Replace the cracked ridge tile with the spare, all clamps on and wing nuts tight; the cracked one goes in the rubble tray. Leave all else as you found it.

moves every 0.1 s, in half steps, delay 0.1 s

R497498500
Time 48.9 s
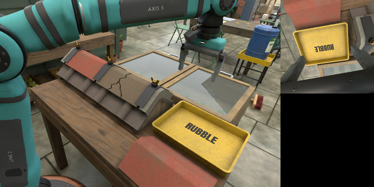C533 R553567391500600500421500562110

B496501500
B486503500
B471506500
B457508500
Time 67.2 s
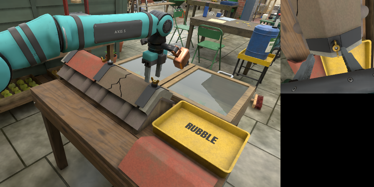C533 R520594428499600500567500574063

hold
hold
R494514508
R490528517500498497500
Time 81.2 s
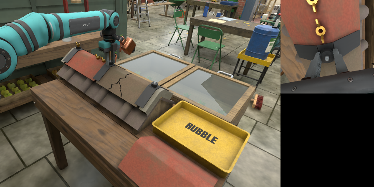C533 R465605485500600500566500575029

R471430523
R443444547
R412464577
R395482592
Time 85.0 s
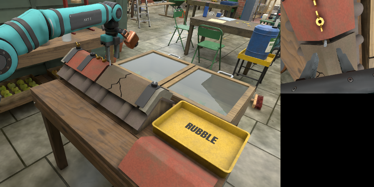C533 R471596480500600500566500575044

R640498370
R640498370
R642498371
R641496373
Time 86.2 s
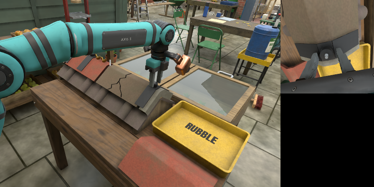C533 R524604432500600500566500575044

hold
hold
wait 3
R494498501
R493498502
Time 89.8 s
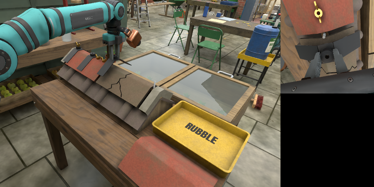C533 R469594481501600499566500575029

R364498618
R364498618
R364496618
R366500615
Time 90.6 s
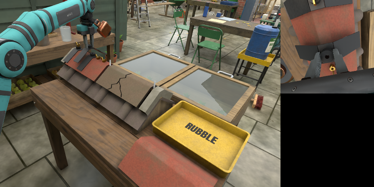C533 R428595518501600500566500575029

R487554508
R497538500
R500520497
hold
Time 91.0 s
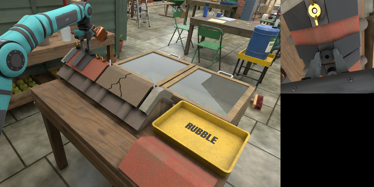C533 R423604522500600500566500575029

hold
hold
R500500497500500500515
hold
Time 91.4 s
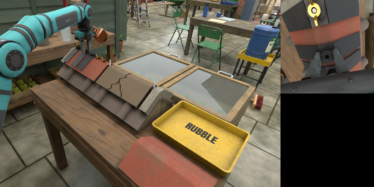C533 R423605522500600500566500575029

hold
hold
R498476493506500499540
R495438486515498496540
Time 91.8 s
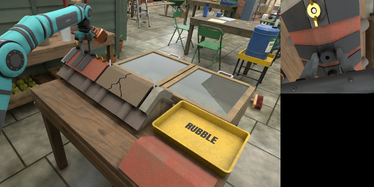C533 R423606522500600500566500575044

R494416468528496493540
R501424441537494490526
R512454417543494489500
R525478399547494487500
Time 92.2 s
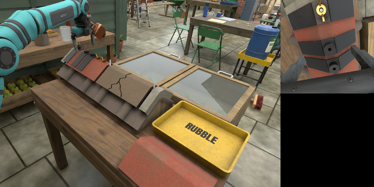C533 R422596519503599511565490575110

R534488386551496485500
R543490378554498480500
R547488371559500477500
R554486366563502472500
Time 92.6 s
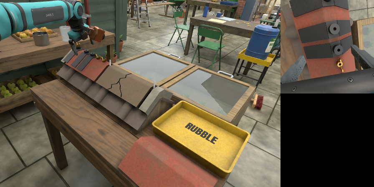C533 R427594503509593537561466571110

R560484361568502468500
R566476353573504462500
R572478347576508457500
R575490347574512450500
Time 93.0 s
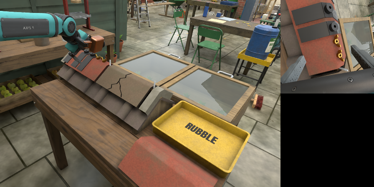C533 R436592482522572566554434553110

R580506348568518448500
R578516349563520447500
R579526352559522447500
R579542359550524445500
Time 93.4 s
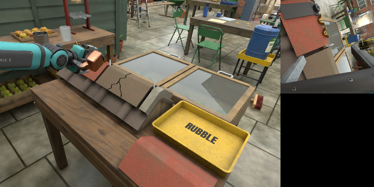C533 R448592459542534584535408519110

R579560369545528446500
R575576381541530444500
R575584408537530446500
R574588453529526450500
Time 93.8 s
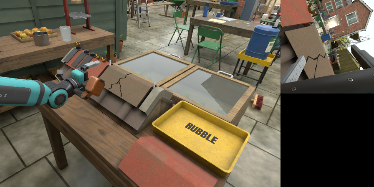C533 R459599438557497582508401491110

R572584493522522459500
R553562512513514472500
hold
hold
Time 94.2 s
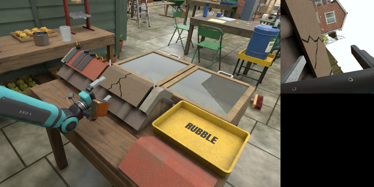C533 R470613433563472572482404478110

hold
R500500500
hold
R505496506503500500500
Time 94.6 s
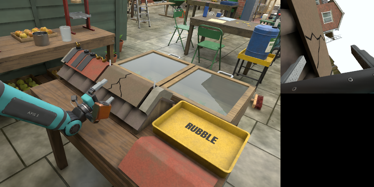C533 R472614433563469571479405477110

R524486525506500495500
R543474546512500491500
R553466559515500486500
R552460558515500486500
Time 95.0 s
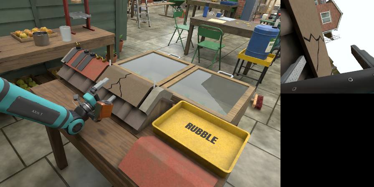C533 R475613436562466570478406475110

R548456553515500486500
R541456545515500486500
R531464532
R517478520506500495476
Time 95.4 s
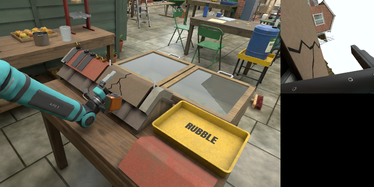C533 R483607445560456567471410467110

R511488513502500501500
R509494512498500503460
R511496513496500505474
R512498511494500505470
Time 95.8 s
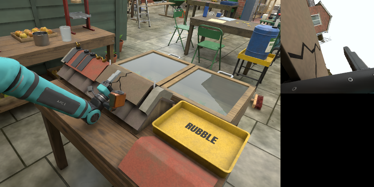C533 R486605449559453566469412465066

R514500515492500507500
R512500514492500507471
R514498515492500507500
R512496514492500507483
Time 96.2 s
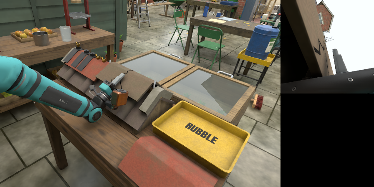C533 R488606452560457567471410467016

hold
hold
hold
R501492498
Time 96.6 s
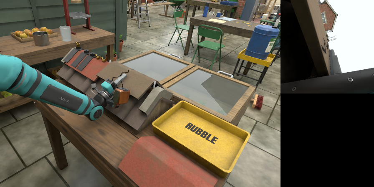C533 R490606453561460569474408470012

R500482497
R500464497
R497430498
R496406495
